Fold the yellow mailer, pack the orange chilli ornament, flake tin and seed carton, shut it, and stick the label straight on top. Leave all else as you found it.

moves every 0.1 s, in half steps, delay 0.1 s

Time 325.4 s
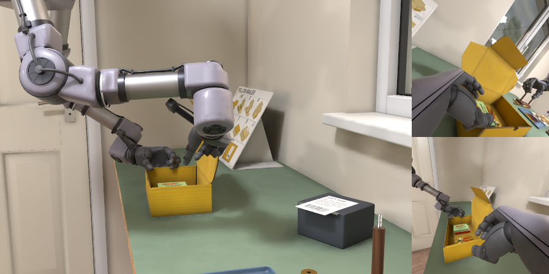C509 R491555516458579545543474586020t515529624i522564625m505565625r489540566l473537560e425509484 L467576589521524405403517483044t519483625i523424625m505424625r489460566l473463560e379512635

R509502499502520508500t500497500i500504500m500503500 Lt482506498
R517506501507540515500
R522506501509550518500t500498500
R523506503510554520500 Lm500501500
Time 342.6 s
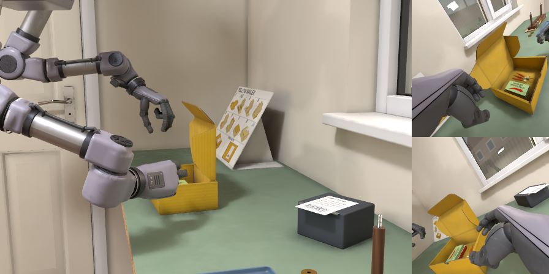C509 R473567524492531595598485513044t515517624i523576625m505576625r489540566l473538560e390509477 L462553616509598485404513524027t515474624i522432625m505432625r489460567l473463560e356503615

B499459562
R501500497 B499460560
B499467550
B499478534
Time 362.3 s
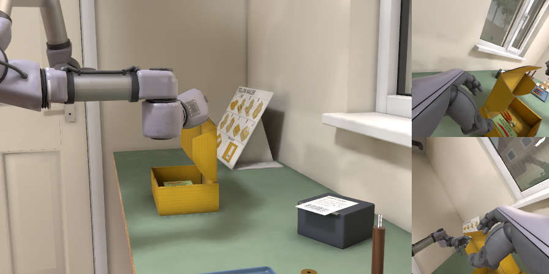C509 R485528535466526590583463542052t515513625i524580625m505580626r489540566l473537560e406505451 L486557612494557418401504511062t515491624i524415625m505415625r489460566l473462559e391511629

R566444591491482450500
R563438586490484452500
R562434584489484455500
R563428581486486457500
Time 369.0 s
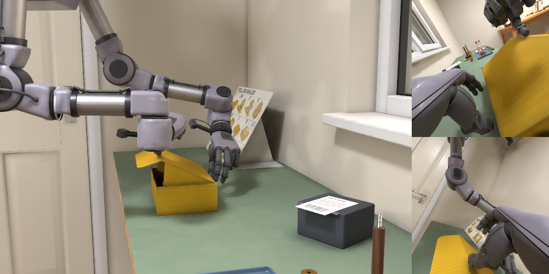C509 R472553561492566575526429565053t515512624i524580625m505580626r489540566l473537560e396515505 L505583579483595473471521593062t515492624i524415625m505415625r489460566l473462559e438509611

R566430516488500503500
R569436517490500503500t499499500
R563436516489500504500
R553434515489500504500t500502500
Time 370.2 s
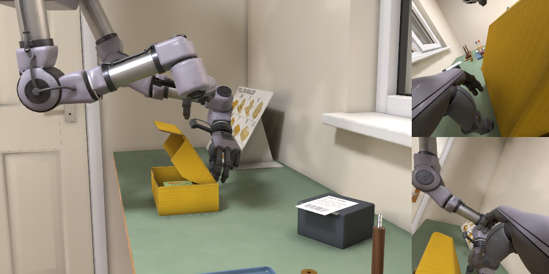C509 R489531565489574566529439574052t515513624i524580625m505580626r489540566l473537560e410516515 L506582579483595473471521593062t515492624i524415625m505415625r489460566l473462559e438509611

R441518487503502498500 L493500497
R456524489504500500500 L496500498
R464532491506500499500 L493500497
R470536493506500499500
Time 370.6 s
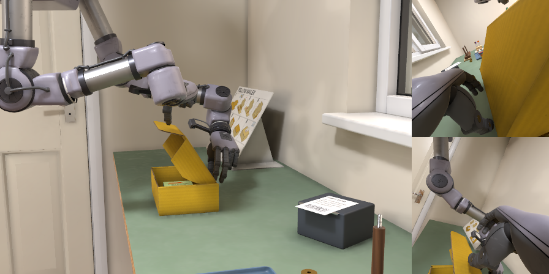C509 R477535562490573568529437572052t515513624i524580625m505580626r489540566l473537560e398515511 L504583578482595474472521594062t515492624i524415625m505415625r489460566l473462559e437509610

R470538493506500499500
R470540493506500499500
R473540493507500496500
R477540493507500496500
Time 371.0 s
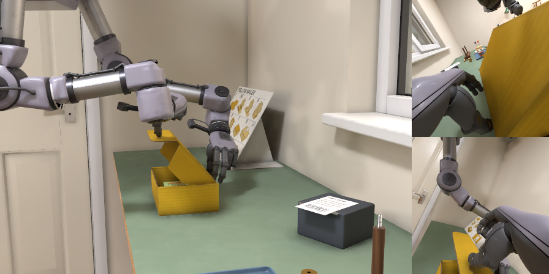C509 R471543561491570571528433569051t515514624i524580625m505580626r489540566l473537560e392514507 L504583578482595474472521594062t515492624i524415625m505415625r489460566l473462559e436509610

R480544494508500498500
R482544494508500498500t499499500
R485544495508500498500
R492528498505500497500t499498500
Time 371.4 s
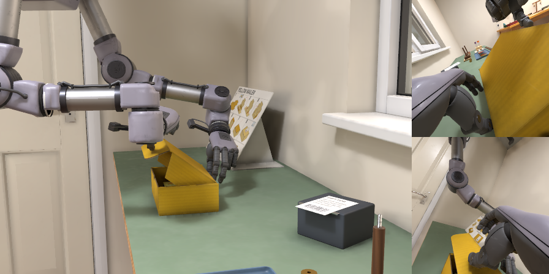C509 R467551560493566575526429565051t516514624i524580625m505580626r489540566l473537560e390514504 L504583578482595473472521594062t515492624i524415625m505415625r489460566l473462559e436509610

hold
hold
hold
R500510500502500499500t498498501
R502518499503500498500
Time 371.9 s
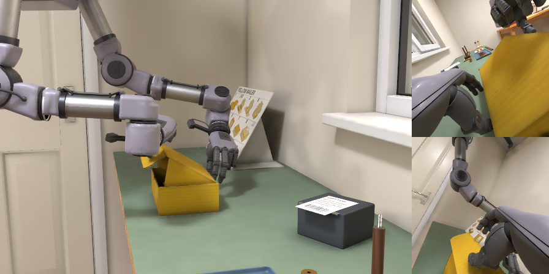C509 R466555559494565576526427564052t516514624i524580625m505580626r489540566l473537560e390514503 L504583578482595473472521594062t515492624i524415625m505415625r489460566l473462559e436509610

R506522499508498498500
R513518499510498497500
R520514502511500496500
R523506503511500496500t498499499
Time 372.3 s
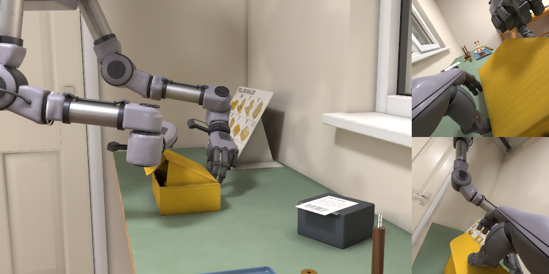C509 R467558559494561579524424561053t516513625i524580625m505580626r489540566l473537560e394515502 L504583578483595474472521594062t515492624i524415625m505415625r489460566l473462559e436509610

R515502502t497500499
L499500498500502500500
L497500499i500499501
Rt496500499
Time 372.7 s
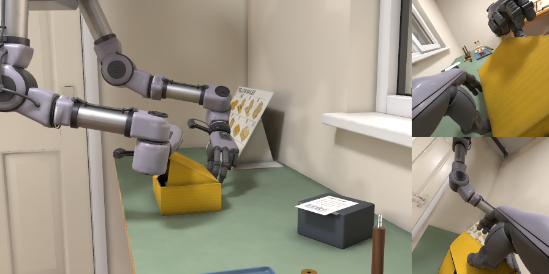C509 R470559559495557582523421557053t516513624i524580625m505580626r489540566l473537560e398515502 L504582578483595474472521594062t515492624i524415625m505415625r489460566l473462559e437509610

hold
Rt495500500
Li500498500
hold
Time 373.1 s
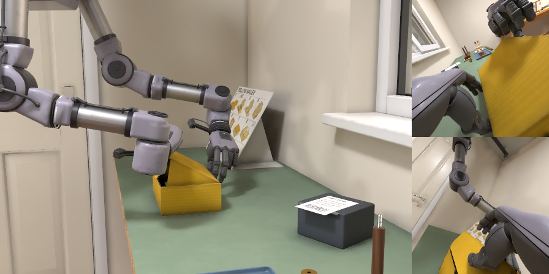C509 R470559559495557582523421557052t516513624i524580625m505580626r489540566l473537560e398515502 L504582578483595474472521594062t515492624i524415626m505415625r489460566l473462559e437509610

Li500498499
hold
Rt496500500 Li500498499
R503500501 Li500498500
R511504503505500497500
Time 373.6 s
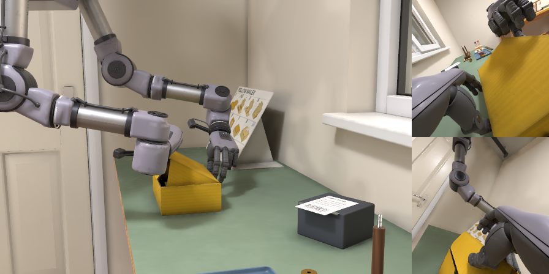C509 R470559559495557582523421557052t515513624i524580625m505580626r489540566l473537560e398515502 L504582578483595474472521594062t515492624i524415625m505415625r489460566l473462559e437509610

R520506502507498496500
R518506503507498496500
hold
hold
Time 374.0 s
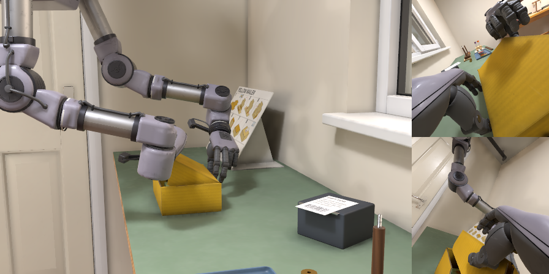C509 R472560560495554584521419554051t515514625i524580625m505580626r489540566l473537560e402515502 L504582578483595474472521594062t515492624i524415625m505415625r489460566l473462559e437509610

Rt495499499
hold
R501508502
R498518501t495498500 Li500498500
R496526500
R494526501
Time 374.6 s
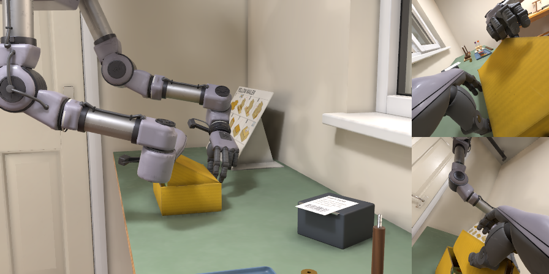C509 R472562560495554584521418554051t515514624i524580625m505580626r489540566l473537560e403516502 L504582578483595474472521594062t515492624i524415625m505415625r489460566l473462559e437509610

R496526500
R496524500t496498500
R498516501
hold
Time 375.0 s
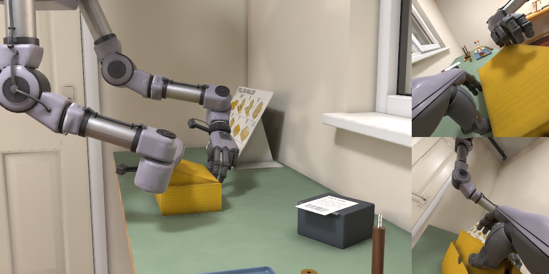C509 R470567559495554584521418554052t514513624i524580625m505580626r489540566l473537560e405516502 L504582578483595474472521594062t515492624i524415625m505415625r489460566l473462559e437509610

Li500497500
hold
Rt497499500
R504502502491504505500
R506504506479508512500
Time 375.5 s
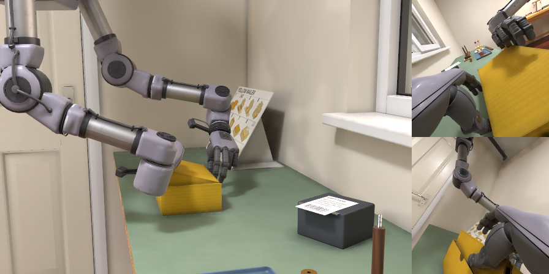C509 R470568559495555584521419554053t515512625i524580625m505580626r489540566l473537560e406516503 L504582578483595474472521594062t515492624i524414625m505415625r489460566l473462559e437509610

R507504508475510517500 Li500498500
R508502509474512518500t497500499
R508502509474512518500
R508502509473512517500 Li500499500
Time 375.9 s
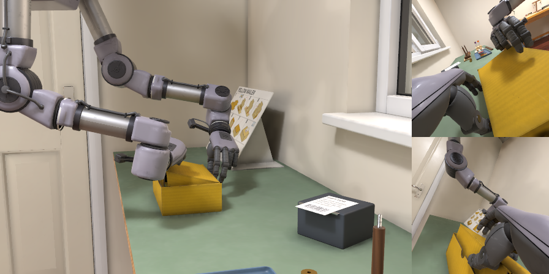C509 R471569560493568573535433565054t515512624i524580625m505580626r489540566l473537560e399516505 L504582578483595474472521594063t515492624i524414625m505415625r489460566l473462559e437509610

R507502508474510516500t497502500
R504502507476510514500
R495502503485508509500t497503500
R483502499491506505500 L500500500
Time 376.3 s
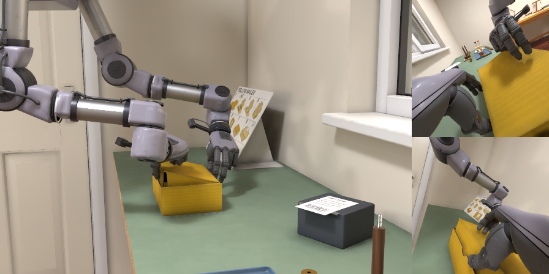C509 R472570561490578561547450572054t514511624i524580625m505580626r489540566l473537560e394515513 L504582578483595474472521594063t515492624i524414626m505415625r489460566l473462559e437509610

R476512496495504499500t498503500 L511496507i500500499
R476522496494504494500t501501500 L526488517
R480528498494506490500t503500500 L535478523i500501500
R486530499494506490500 L531470524
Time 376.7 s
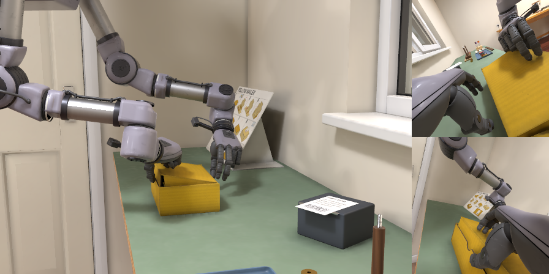C509 R468573560493581559549452573052t513514624i524580625m505582626r489540566l473537560e389514514 L508581580482595474473521594063t515492624i524414625m505415625r489460566l473462559e439508612

R488530500493506492500m500497499 L523458523
R493524500494504494500 L513446522
R493516500m500496499 L506440522
R496504498 L503442521
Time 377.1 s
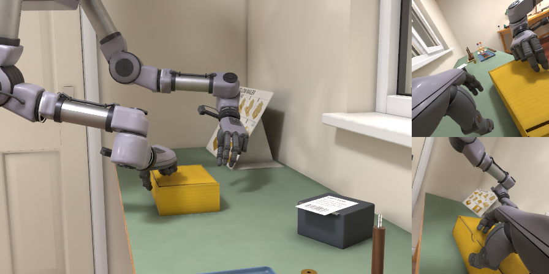C509 R466578560500583555549451573053t515514624i524580625m505582625r489540566l473537560e386513515 L512572585483595474473521594062t515492624i524414625m505415625r489460566l473462559e441507614

R499480498501498502500m500496499 L504462514
R502456499505494501500m500496500 L500486504
R504438500511484498500m500500501 L499498498
R507432500516476495500m500502501
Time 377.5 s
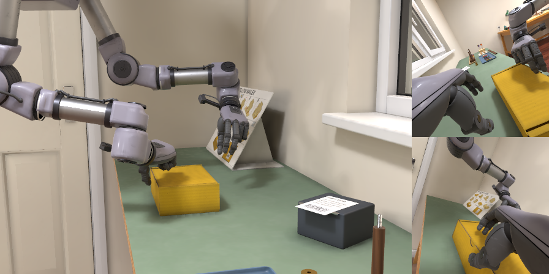C509 R466573560498582557547450573050t515514624i524580625m505578625r489540566l473537560e385513515 L512565587483595474473521594062t515492624i524414625m505415625r489460566l473462559e439508616

R513426502517470494500
R510428501519470493500
R508452502513480494500
R503482501506492499500
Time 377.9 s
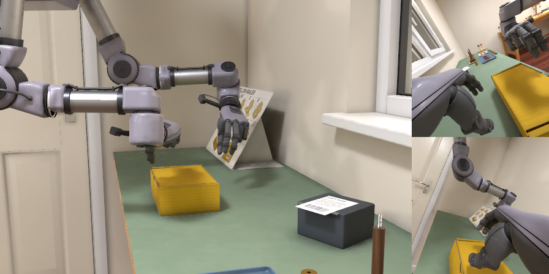C509 R467558560490575565529440574051t515514624i524580625m505580625r489540566l473537560e391514510 L512565587482595474473521594062t515492624i524414625m505415625r489460566l473462559e439508616

hold
hold
L478486506
L460476510
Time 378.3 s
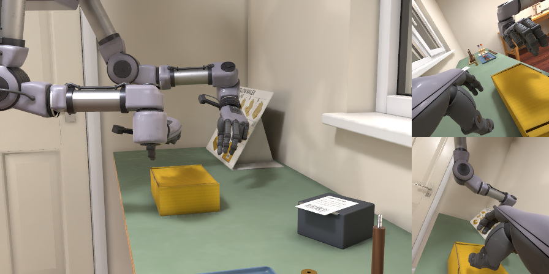C509 R467557561489574566528439574051t515514624i524580625m505580625r489540566l473537560e392515510 L512565587482595474473521594062t515492624i524414625m505415625r489460566l473462559e439508616

L463482508
L485492502
hold
hold
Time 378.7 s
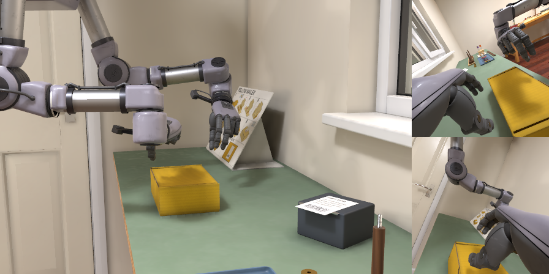C509 R468557561489574566528438574051t515514624i524580625m505580625r489540566l473537560e392515509 L506561589483595474473521594062t515492624i524414625m505415625r489460566l473462559e433511616

B501499500
B507496500
B518490500
B531484500
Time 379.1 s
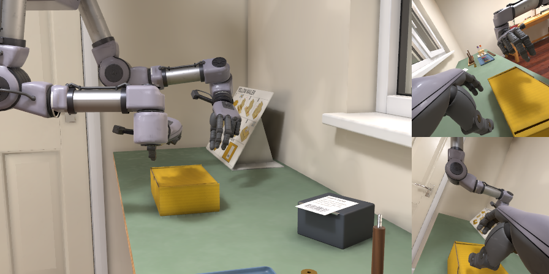C509 R469557560489574566528438574051t515514624i524580625m505580625r489540566l473537560e393515509 L508562588482595474473521594062t515492624i524414625m505415625r489460566l473462559e434511615

R505498497 B542477500
B550473501
B555470501
B555470500
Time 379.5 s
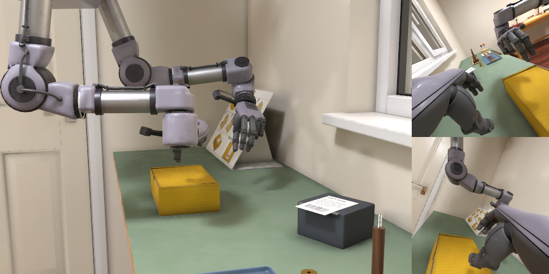C509 R487557551489574566528438574051t515514624i524580625m505580625r489540566l473537560e409515501 L526562579483595474473521594062t515492624i524414625m505415625r489460566l473462559e450511607

B551472500
B545476500
B537481500
B524488500
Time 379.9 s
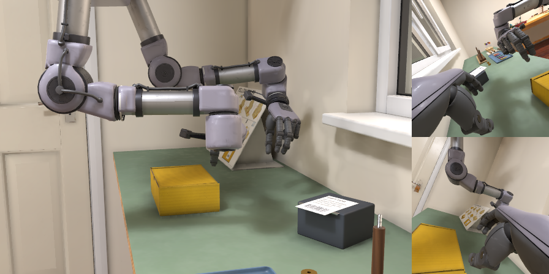C509 R509557540489574566528438574051t515514624i524580625m505580625r489540566l473537560e431515490 L548561568482595474473521594062t515492624i524414625m505415625r489460566l473462559e472511596

B510494500
hold
hold
hold
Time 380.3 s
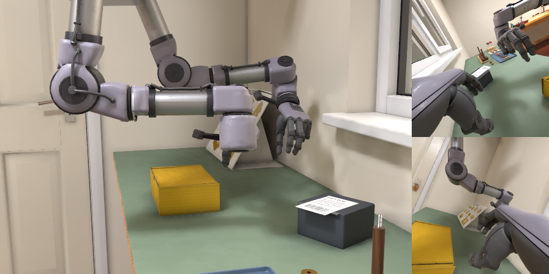C509 R513557538489574566528439574051t515514624i524580625m505580625r489540566l473537560e438515487 L552561566482595474473521594062t515492624i524414625m505415625r489460566l473462559e478511593

hold
hold
hold
R516500460499514494500t500503500i500497500m500497500
R530498419500528488500t500506500i499493500m500493500
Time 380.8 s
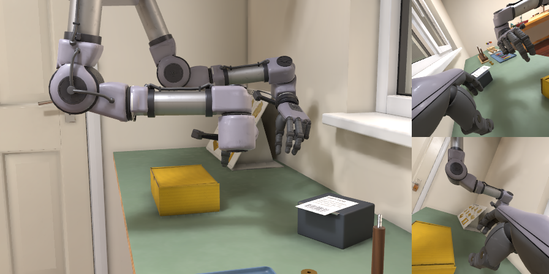C509 R513557538489574566528438574051t515514624i524580625m505580625r489540566l473537560e437515487 L552561566482595474473521594062t515492624i524414625m505415625r489460566l473462559e478511593

R536500394499536487500t500510500i499490500m500490500
R538498397501538486500t500504500i500495500m500495500
R539498402500536484500t500503500i500495500m500495500
R538500400500536484500t500502500
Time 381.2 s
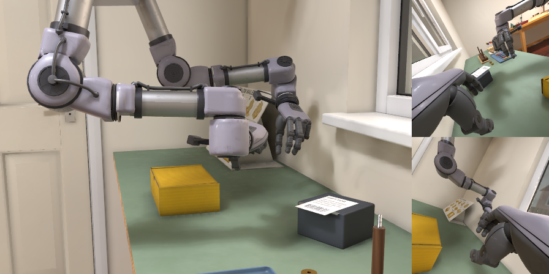C509 R520557520510574566538436566035t515521624i523572625m505572625r489540566l473537560e433511466 L552561566482595474473521594062t515492624i524414625m505415625r489460566l473462559e478511593

R538500400500536484500t500503500
R538500400500538484500t500499500
R537500403500536484500t501504499i500497499m500497499r500500499l500500499
R538502400501536486500t500500501i500499500m500499500r500500499
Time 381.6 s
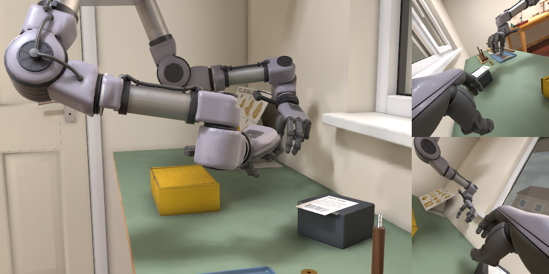C509 R529556499534572560546431556031t515523624i522569625m505569625r489540566l473537560e432503447 L552561566482595474473521594062t515492624i524414625m505415625r489460566l473462559e478511593

R540502399501538486500t500502500i500499500m500499500
R537500410499534487500t500507499i500497500m500497499r500500499l500501499
R525498441499524491500t500501500i500501500m500501500r500500501l500500501
Rr500500501l500500501
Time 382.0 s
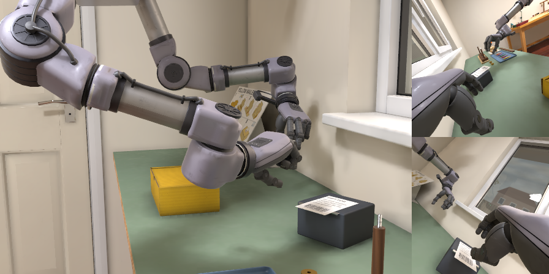C509 R537557479555568548552427544027t515525624i522567625m505567625r489540565l473537559e435496435 L552561566482595474473521594062t515492624i524414625m505415625r489460566l473462559e478511593

hold
hold
hold
hold
R499500503
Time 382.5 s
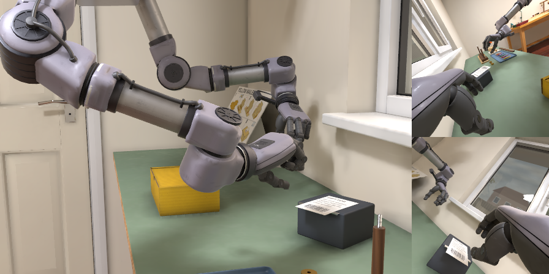C509 R539556476558567546553426541029t515525624i522569625m505569625r489540566l473537560e435495434 L552561566482595474473521594062t515492624i524414625m505415625r489460566l473462559e478511593

R499500503
hold
hold
hold
R509532506503500493500
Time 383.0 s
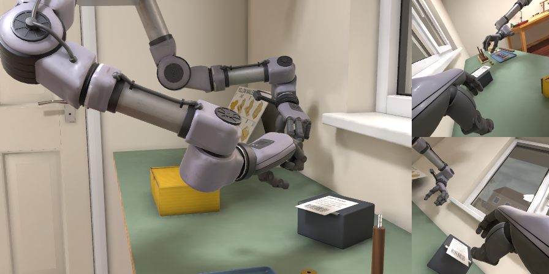C509 R539556476558567546553426541029t515525624i522569625m505569625r489540566l473537560e435495435 L552561566482595474473521594062t515492624i524414625m505415625r489460566l473462559e478511593

R515562514507500489500
R520576521509500488500
R520570518510500489500
R522558517506500491500
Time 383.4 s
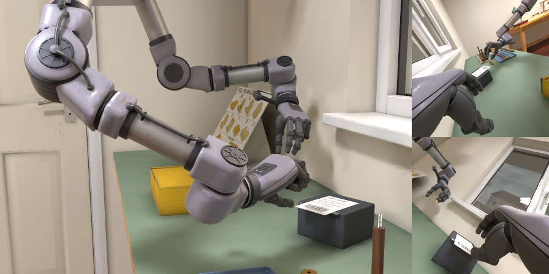C509 R542568479563560549547420538029t515525624i522569625m505569625r489540566l473537560e442503444 L552561566483595474473521594062t515492624i524414625m505415625r489460566l473462559e478511593

R522544522506500494500
R524528521
R526514519
R527506521
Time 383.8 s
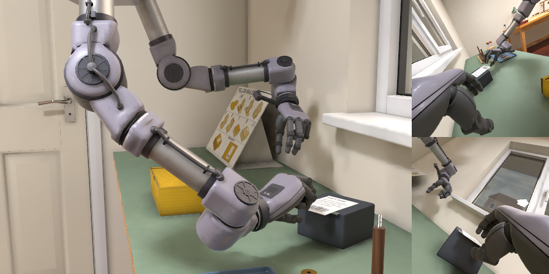C509 R547576483565556552544417534029t515525624i522569625m505569625r489540566l473537560e454509454 L552561566483595474473521594062t515492624i524414625m505415625r489460566l473462559e478511593

R524504521
R517502513
hold
hold
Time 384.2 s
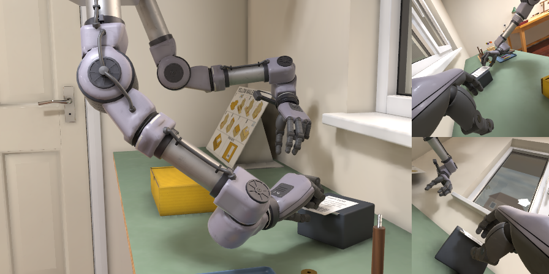C509 R551576487565556551544417535029t515525624i522569625m505569625r489540566l473537560e458510457 L552561566482595474473521594062t515492624i524414625m505415625r489460566l473462559e478511593

Rt500502500i500499500m500499500
Rt500505500i500496500m500495500
hold
Rt500505500i500496500m500495500
Rt500504500i500496500m500495500
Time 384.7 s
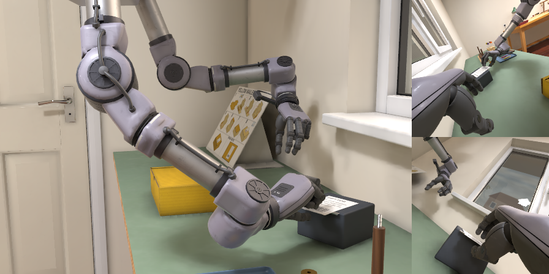C509 R551576487565556551544417535022t515529624i522566625m505565625r489540566l473537560e458510457 L552561566482595474473521594062t515492624i524414625m505415625r489460566l473462559e478511593

Rt500504500i500496500m500495500
Rt500504500i500496500m500495500
Rt500504500i500496500m500495500
Rt500504500i500496500m500495500
